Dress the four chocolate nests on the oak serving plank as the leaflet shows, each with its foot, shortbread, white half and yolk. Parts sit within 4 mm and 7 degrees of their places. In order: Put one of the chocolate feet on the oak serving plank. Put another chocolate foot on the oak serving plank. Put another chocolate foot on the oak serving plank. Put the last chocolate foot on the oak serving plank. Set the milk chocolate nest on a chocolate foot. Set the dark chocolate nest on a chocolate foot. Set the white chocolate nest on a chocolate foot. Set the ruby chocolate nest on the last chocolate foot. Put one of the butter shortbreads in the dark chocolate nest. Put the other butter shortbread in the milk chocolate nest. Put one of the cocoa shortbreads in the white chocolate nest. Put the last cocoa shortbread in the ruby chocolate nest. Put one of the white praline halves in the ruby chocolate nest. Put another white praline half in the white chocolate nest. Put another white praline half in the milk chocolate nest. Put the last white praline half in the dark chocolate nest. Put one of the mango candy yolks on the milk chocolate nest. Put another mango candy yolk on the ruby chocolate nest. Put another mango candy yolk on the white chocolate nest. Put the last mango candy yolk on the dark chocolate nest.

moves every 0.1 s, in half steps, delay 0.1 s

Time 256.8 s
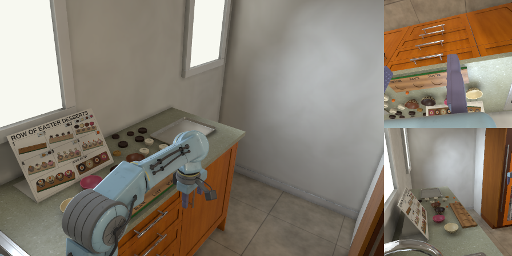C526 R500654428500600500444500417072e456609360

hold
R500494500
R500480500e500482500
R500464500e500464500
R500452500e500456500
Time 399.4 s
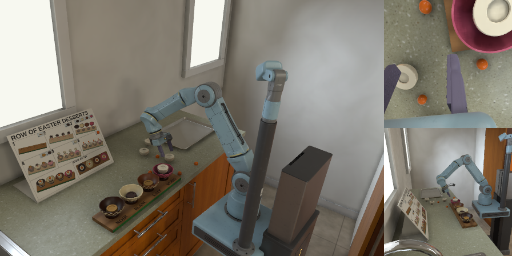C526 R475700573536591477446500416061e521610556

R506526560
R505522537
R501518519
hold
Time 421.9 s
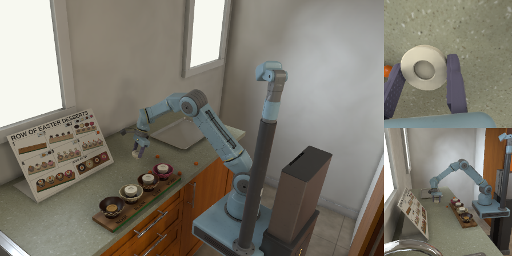C526 R435706585472594480442500582051e506620552

R478480393
R478482393
R477480392
R479480391
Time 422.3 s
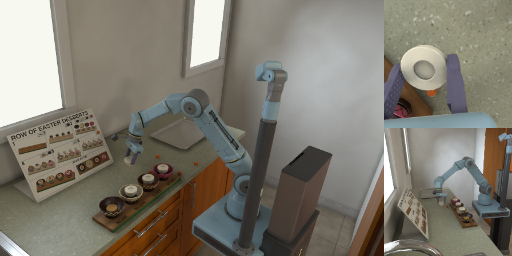C526 R430702562472594480442500582051e507615539

R481480392500498500500
R484482391
R486482392
R488480391
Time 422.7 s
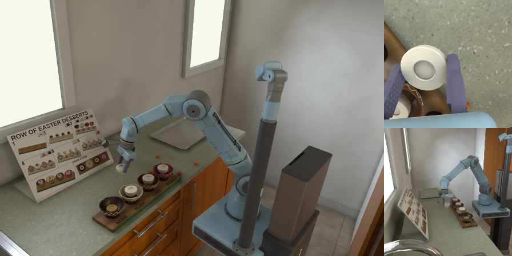C526 R426698538472594479441500581051e508612526

R493480391
R500482391
R506482392501500498500
R514486394
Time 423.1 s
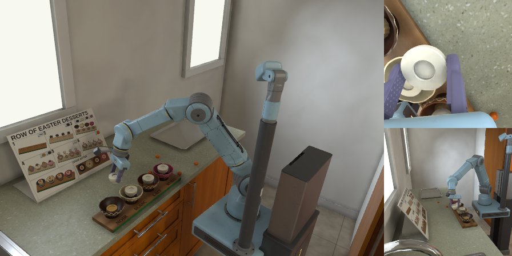C526 R424694515472594479441500581051e511611514

R518494400
R518512421
R513526443
R508530468
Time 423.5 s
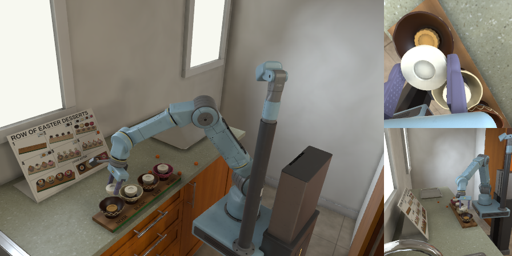C526 R427693494473594480442500581051e514610504

R503524486
R501514498
hold
hold
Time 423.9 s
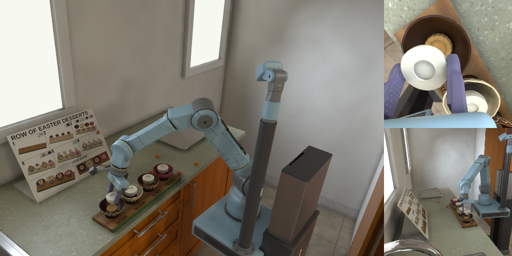C526 R428698489473594480441500581051e513611502

hold
R495512502499500502500
R489524503
R490530501
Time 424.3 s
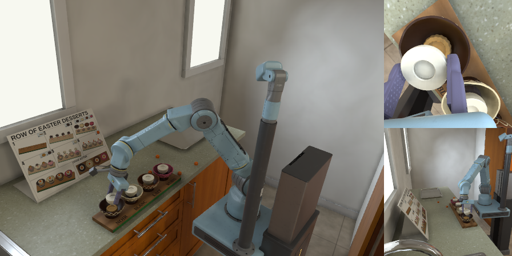C526 R428700490472594480442500581051e512611502

R496526500
R500520500
R499514502
R500508500
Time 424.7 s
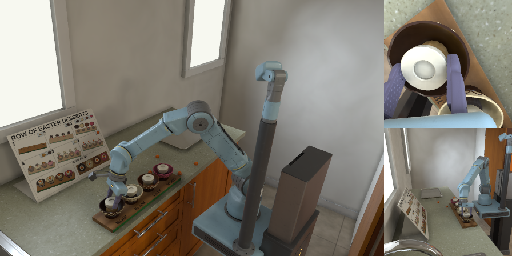C526 R427705490472594479441500581051e509614502

hold
hold
R500500500
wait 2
R500500500498500499510
R500500500498500499505
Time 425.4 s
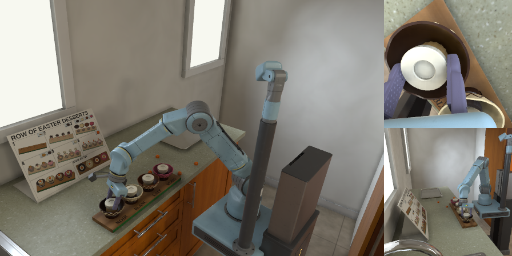C526 R427706490472594479441501581051e509614502

hold
hold
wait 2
R499498502
R498494504
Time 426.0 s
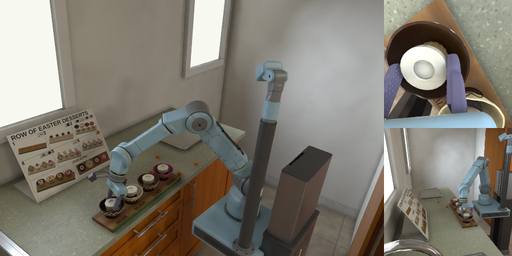C526 R426706490473594479441501581056e509614503

R498482504
R498470504
R499460515
R500460534
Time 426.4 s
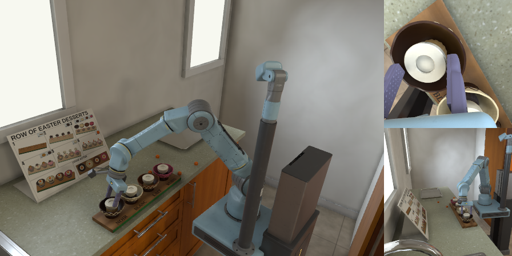C526 R426701491472594479441501581056e510613503

R501472562
R502486585500500500474
R505502600
R511510606
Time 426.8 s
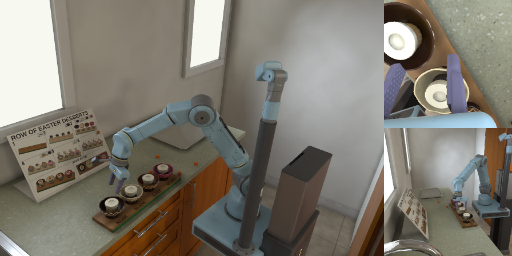C526 R426696506472594479441501581050e512610509

R520514606
R529514607
R535514603502500501500
R540516603
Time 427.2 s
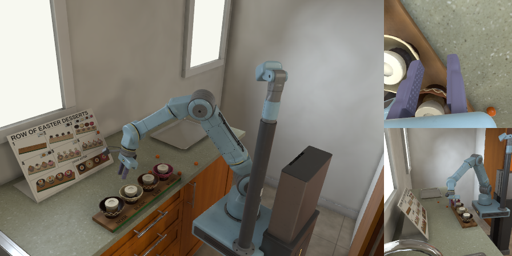C526 R432699529472594479441501581030e512609521

R541514602
R543514601
R546514600
R547514598
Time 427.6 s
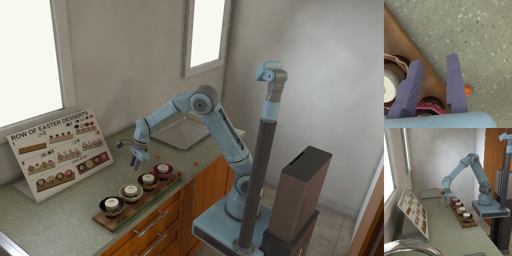C526 R441702550472594479441500581030e515608532

R547514598
R547514598501500498500
R549516599e510506558
R547516598
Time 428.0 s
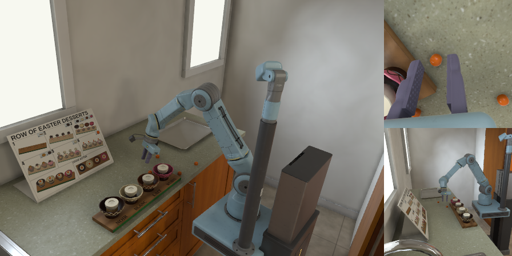C526 R451705572472594480441500581030e517608542

R548514596
R546514595
R541512584
R534510568
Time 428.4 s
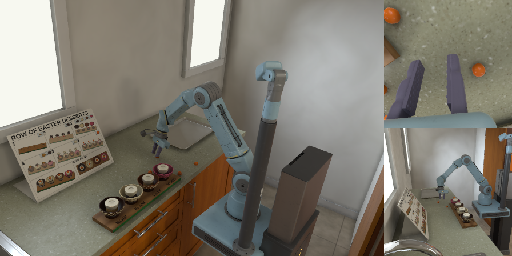C526 R461709592472594480441500581030e519610555

R523506546
R513504530
R505502512
hold
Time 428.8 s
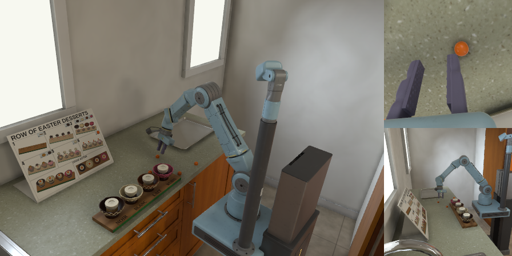C526 R466710601472594480441500581030e520613561

R500500500
hold
R499502502
R493506510
R484514521
R480530528499502502500
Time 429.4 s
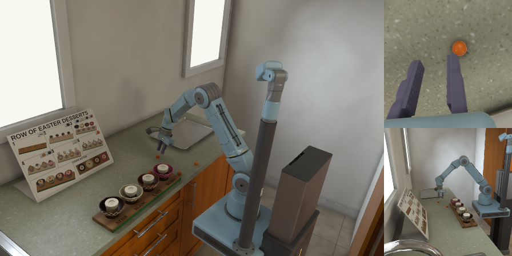C526 R465710602472594480441500581030e520613562

R481540526
R488538514
R496530503
R501522498
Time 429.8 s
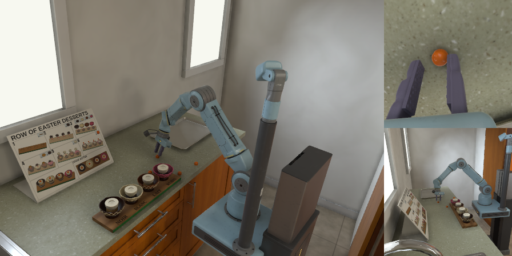C526 R461718607472594480442500581030e515619567

R503514499
R504506497
hold
hold
